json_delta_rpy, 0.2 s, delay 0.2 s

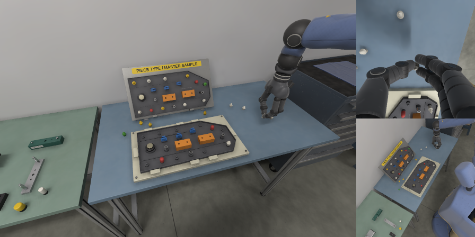R 706 -462 88, -7 -1 -100, -97 -22 7, 0, tips 0 -12 176, 15 8 177, -15 12 178. Head -2 43. Camera 138 -10 595, 73 -2 -68, -3 -100 -1

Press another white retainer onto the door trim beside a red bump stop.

{"arm": {"position": {"x": -17.7, "y": 44.9, "z": 0.8}}}
